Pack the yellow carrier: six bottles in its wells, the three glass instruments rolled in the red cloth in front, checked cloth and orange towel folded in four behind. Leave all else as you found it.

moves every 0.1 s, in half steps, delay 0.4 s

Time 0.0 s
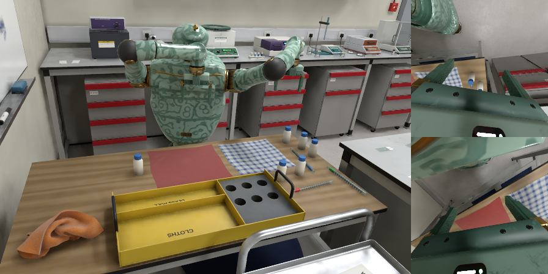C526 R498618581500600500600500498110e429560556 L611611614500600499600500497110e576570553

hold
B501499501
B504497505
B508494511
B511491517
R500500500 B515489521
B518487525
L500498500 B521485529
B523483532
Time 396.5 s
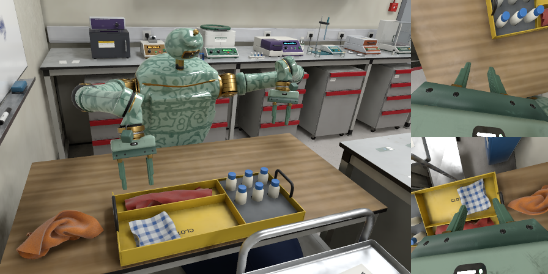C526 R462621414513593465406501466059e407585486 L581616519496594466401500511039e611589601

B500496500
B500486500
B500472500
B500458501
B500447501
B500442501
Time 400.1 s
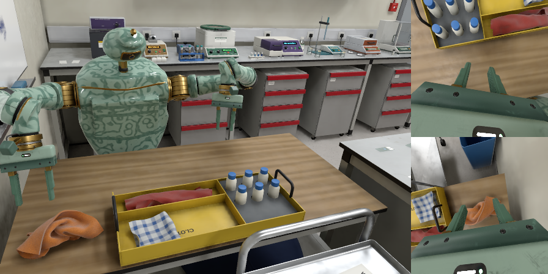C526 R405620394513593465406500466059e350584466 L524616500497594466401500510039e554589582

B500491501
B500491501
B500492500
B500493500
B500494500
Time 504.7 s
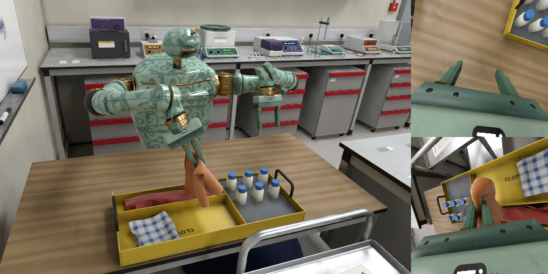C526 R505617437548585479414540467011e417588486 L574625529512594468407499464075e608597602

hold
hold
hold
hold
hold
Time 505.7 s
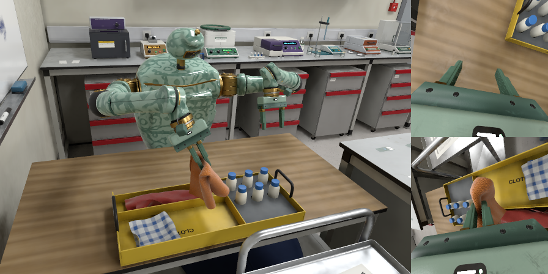C526 R508617436548585479415540467011e421589484 L577625528512594468407499464075e612597600

hold
hold
hold
R505498497501500498500
R512500491501500496500
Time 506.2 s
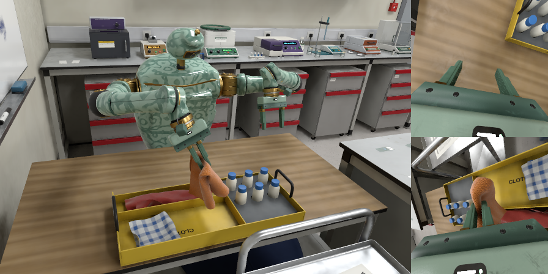C526 R508617436548585479415540467011e421589484 L577625528512594468407499464075e612597600

R519502487502498493500
R523500484502498491500
R524500481504498491500
R524502481504498491500
R525504483503498489500
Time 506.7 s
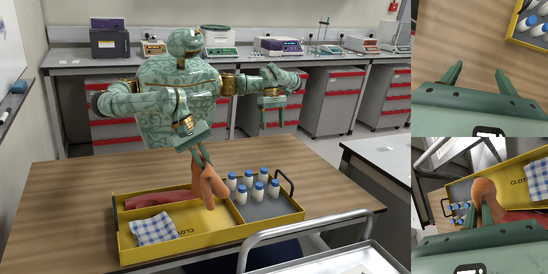C526 R510618434550584480415542467011e423589484 L577625528512594468407500464075e612597600

R525506483503498489500
R521512486503500489500
R518516489503500489500
R514520496503500489500
R510524499503500489500
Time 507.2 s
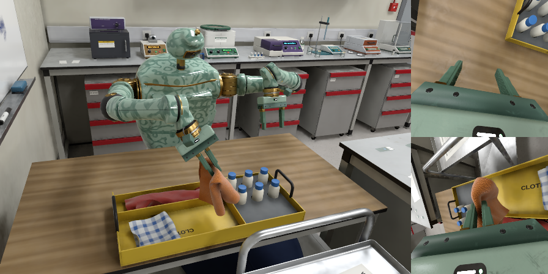C526 R517619429557580484420550467011e430592484 L577625528512594468407500464075e612597600

R507526502503500489500
R503528503503500489504
R498528501504500491500
R491526498504500493500
R487522497503500495500
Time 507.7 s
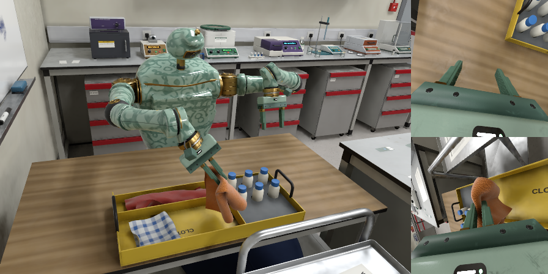C526 R521624428565575487425559469011e433597484 L577625528512594468407499464075e612597600

R480520495
R476516494
R474514494
R475514492
R475514492499500502500
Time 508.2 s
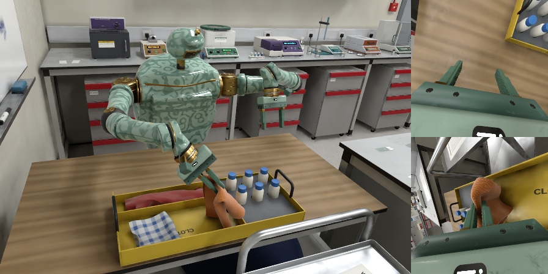C526 R519632427570571489429564470011e430604483 L577625528512594468407499464075e612597600

R475516492
R474518494499500504500
R474518494497500505500
R476518494497500505500
R478516493499500504500
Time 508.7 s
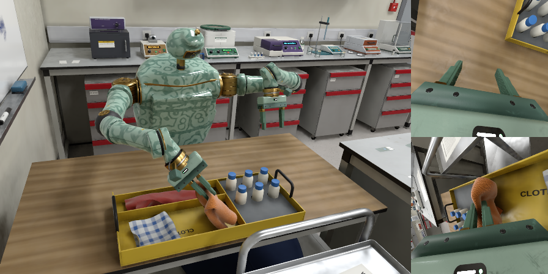C526 R513636425569572488429564470011e425607483 L577625528512594468407499464075e612597600

R482512494499500504500
R487508497
R492504500499500502500
hold
R498500501
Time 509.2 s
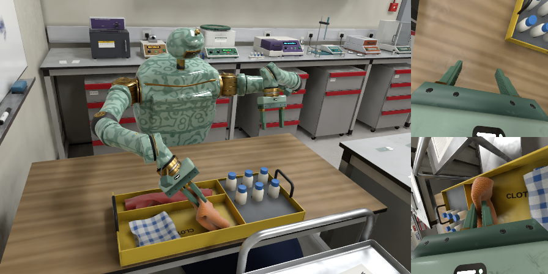C526 R507641423566574487426560469011e421608483 L577625528512594468407499464075e612597600

hold
hold
hold
hold
hold
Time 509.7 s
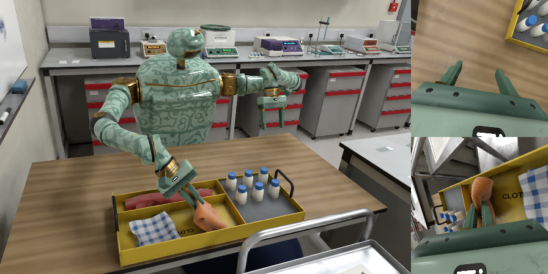C526 R505642422565575487426559469011e420608483 L577625528512594468407499464075e612597600

R496502499499500502500
R493508498497500505500
R491514496498500507500
R489518497498500507500
R487520497496500507500
R487520497496500509500
R491520498496500509500
R494520500495500512500
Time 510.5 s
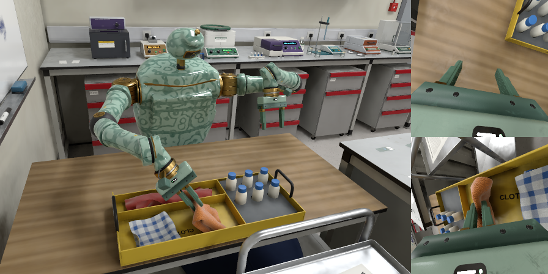C526 R504644422563577486424556468011e420608483 L577625528512594468407499464075e612597600

R496522499495500512500
R496522499495500512500
R498520501496500509500
R499516502496500507500
R498510501498500507500
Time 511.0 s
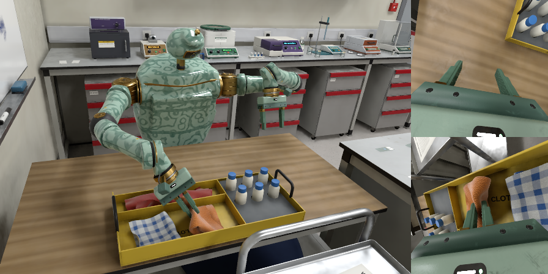C526 R502650421556581483420549466011e420609483 L577625528512594468407499464075e612597600

R498506501
R501502502499500502500
hold
R500500500
hold
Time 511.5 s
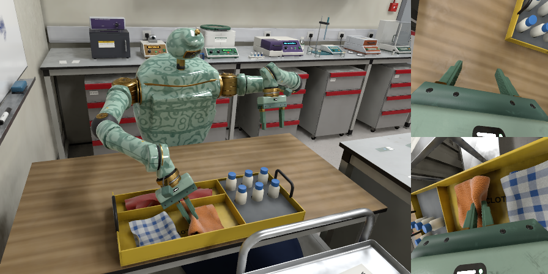C526 R501655421550584480416541465011e421609483 L577625528512594468407500464075e612597600

hold
hold
R498496501499500502510
R498494501498500507521
R498492501498500507500
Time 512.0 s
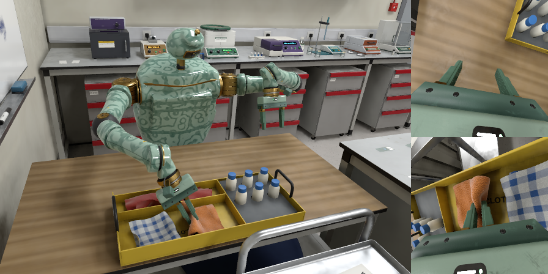C526 R501655421549585480416540464011e422609483 L577625528512594468407499464075e612597600

R498492501498500507516
R496494501496500509500
R499492502496500509516
R501492502496500507500
R499494502498500507516
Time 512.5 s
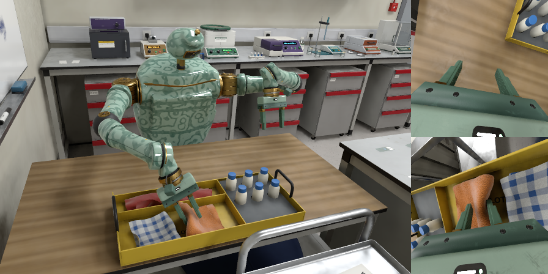C526 R501654421546586479414537464046e423608483 L577625528512594468407499464075e612597600

R498494501498500507500
R498492501498500507500
R498494501497500505500
hold
hold
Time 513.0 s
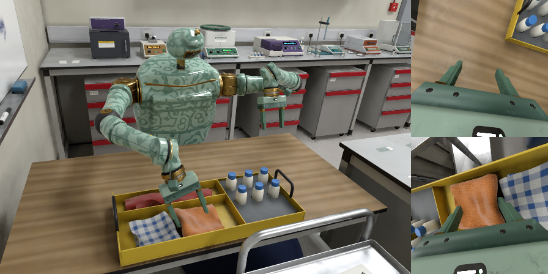C526 R500653421539589476412529463080e424605483 L577625528512594468407500464075e612597600

R499488502499500502500
R499476502497500505500
R499464502498500509500
R499458502497500511500
R497456505497502511500
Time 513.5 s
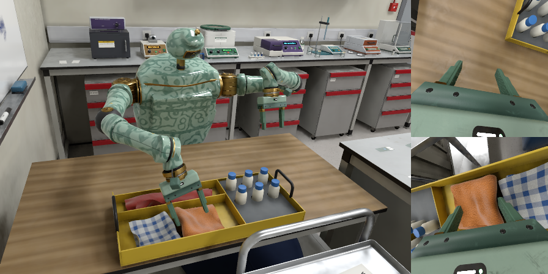C526 R500652421537590475411526462080e425604483 L577625528512594468407500464075e612597600

R495456505496502509500
R496454507494500510500
R498454509494500510500
R499456511496500507500
R497458511496500507500
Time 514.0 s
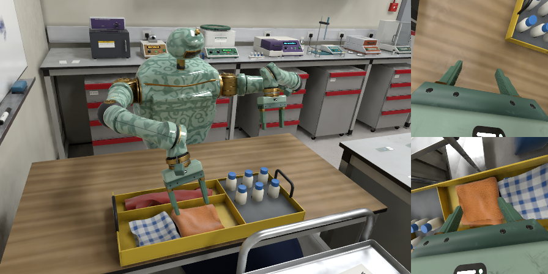C526 R500642421529591472409517463080e427598483 L577625528512594468407500464075e612597600

R497456511496500507500
R499456513495500505500
R498456515495500505500
R497458513496500507500
R497462511496500507500
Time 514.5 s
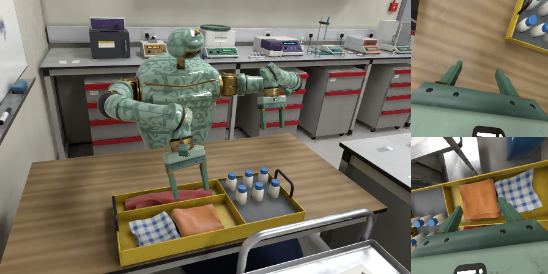C526 R499631423522592467408508462080e428589484 L577625528512594468407500464075e612597600

R498470509497500505500
R497476505
R499484504499500502500
hold
R501496502
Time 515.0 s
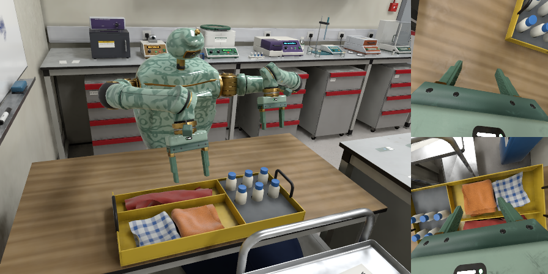C526 R498620426517592463408502462080e429582486 L577625528512594468407499464075e612597600

hold
hold
R489496515500500500504 L499498502500500500505
R479494530498502499510 L499498504500500500512
R467492542 L498496509
R463492549499500498507 L496496509500500500508
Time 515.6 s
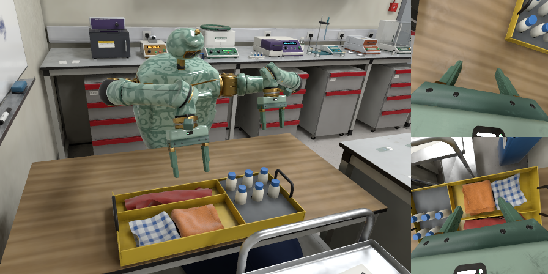C526 R498618427515592463408500462080e430580487 L577625528512594468407499464075e612597600

R460490552500500500500 L498496509
R460492554498502501507 L498496509500500500508
R460492554 L498496509
R460492554500502500504 L498496509499502498505
R465492546500502500500 L498498509
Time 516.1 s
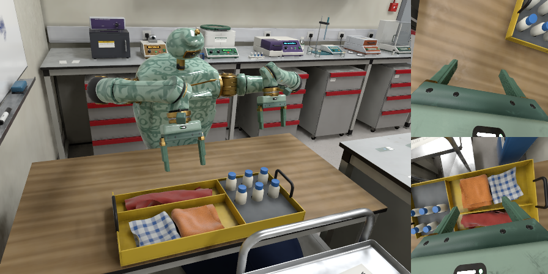C526 R493617434516591461407500462097e419578487 L576625529512594468406499465095e612597601

R471492539 L498498507
R480496528500500500500 L499498504
R487496520 L499498502
R492498510
R497498505
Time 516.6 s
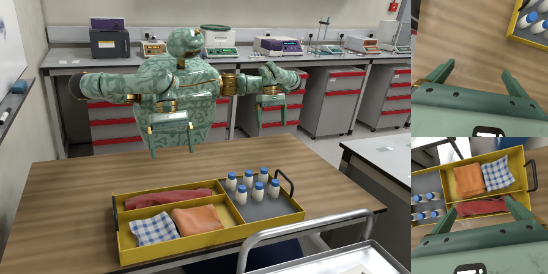C526 R483614447516590459407500464108e404576490 L576624531512594467406500465108e612597603

hold
hold
hold
R489498513
R476498527
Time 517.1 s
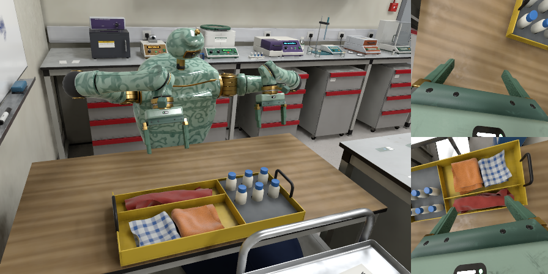C526 R479614452516590459407500464108e400576491 L576624531512594468406500465108e612597603

R465498540
R458500546
R457500550500502500500
R457498550
R457498550
R455500551
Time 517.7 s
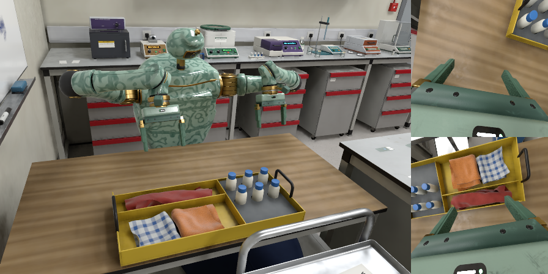C526 R475614457516590459407500464108e395576492 L576624531512594468406500465108e612597603

R455500551
R457500550
R464500545501502502500
R470500535
R478500526
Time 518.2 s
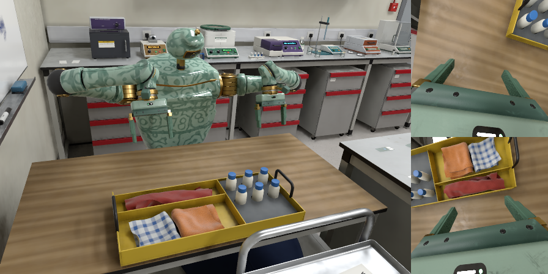C526 R464614470516590459407500465108e383577498 L576624531512594468406500465108e612597603

R484498519
R492498510
hold
hold
hold
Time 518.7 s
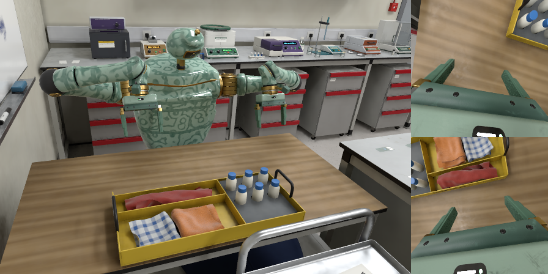C526 R455614480515590458406500465108e375579503 L576624531512594468406500465108e612597603

hold
hold
hold
hold
hold
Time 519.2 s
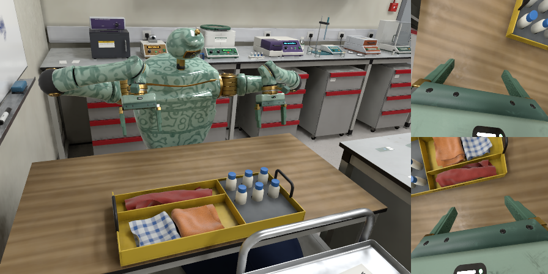C526 R454614481515590459406500465108e374579503 L576624531512594468406500465108e612597603

hold
hold
hold
hold
hold
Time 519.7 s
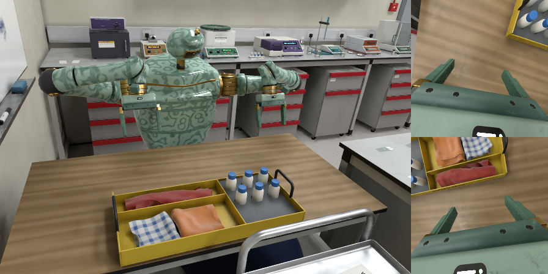C526 R454614481515590459406500465108e374579503 L576624531512594468406500465108e612597603

done
